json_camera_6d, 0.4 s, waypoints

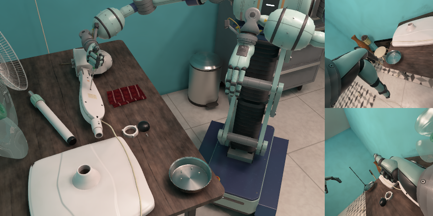R -218 -192 1407, 84 48 -24, -45 39 -81, 0, tips 65 95 80, 23 50 74, 5 49 77, -12 46 72. L 243 -88 1174, 0 77 64, 37 -59 71, 96, tips 15 12 123, 21 -106 124, 4 -106 125, -13 -107 122. Camera 982, 0 -77 -64
{"right": {"position": [-0.218, -0.192, 1.407], "rotation": [0.296, -0.785, -0.544, -0.448, 0.388, -0.805], "gripper": 0.000, "thumb": [0.065, 0.095, 0.080], "index": [0.023, 0.050, 0.074], "middle": [0.005, 0.049, 0.077], "ring": [-0.012, 0.046, 0.072]}, "left": {"position": [0.243, -0.088, 1.174], "rotation": [-0.927, -0.235, 0.291, 0.374, -0.593, 0.713], "gripper": 0.096, "thumb": [0.015, 0.012, 0.123], "index": [0.021, -0.106, 0.124], "middle": [0.004, -0.106, 0.125], "ring": [-0.013, -0.107, 0.122]}}

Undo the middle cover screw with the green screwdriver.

{"right": {"position": [-0.226, -0.188, 1.395], "rotation": [0.303, -0.786, -0.538, -0.641, 0.250, -0.726], "gripper": 0.000, "thumb": [0.063, 0.097, 0.080], "index": [0.022, 0.055, 0.078], "middle": [0.005, 0.053, 0.080], "ring": [-0.013, 0.050, 0.075]}, "left": {"position": [0.243, -0.088, 1.174], "rotation": [-0.927, -0.236, 0.291, 0.374, -0.592, 0.714], "gripper": 0.096, "thumb": [0.015, 0.012, 0.123], "index": [0.021, -0.106, 0.124], "middle": [0.004, -0.106, 0.125], "ring": [-0.013, -0.107, 0.122]}}
